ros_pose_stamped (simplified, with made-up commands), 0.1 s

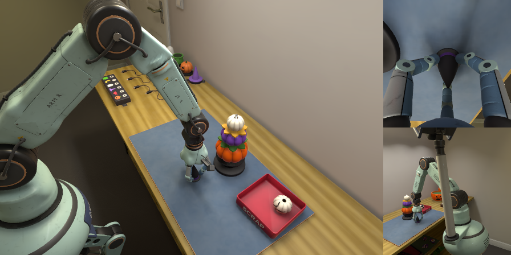R 435 -57 34, 1 0 -100, -91 41 0, 33, tips 0 -23 147, 21 13 147, -22 13 147. Base. Camera 147 -530 746, 38 65 -66, 86 -51 -1
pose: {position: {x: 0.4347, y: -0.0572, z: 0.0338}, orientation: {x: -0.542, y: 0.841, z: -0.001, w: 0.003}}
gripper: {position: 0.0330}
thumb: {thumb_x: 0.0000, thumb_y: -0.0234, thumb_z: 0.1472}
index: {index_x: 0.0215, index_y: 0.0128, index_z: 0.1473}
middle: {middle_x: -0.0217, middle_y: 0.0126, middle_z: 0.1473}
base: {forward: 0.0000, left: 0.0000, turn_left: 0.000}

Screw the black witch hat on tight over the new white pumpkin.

pose: {position: {x: 0.4347, y: -0.0572, z: 0.0335}, orientation: {x: -0.542, y: 0.841, z: -0.001, w: 0.003}}
gripper: {position: 0.0162}
thumb: {thumb_x: 0.0000, thumb_y: -0.0130, thumb_z: 0.1416}
index: {index_x: 0.0070, index_y: 0.0037, index_z: 0.1392}
middle: {middle_x: -0.0066, middle_y: 0.0036, middle_z: 0.1392}
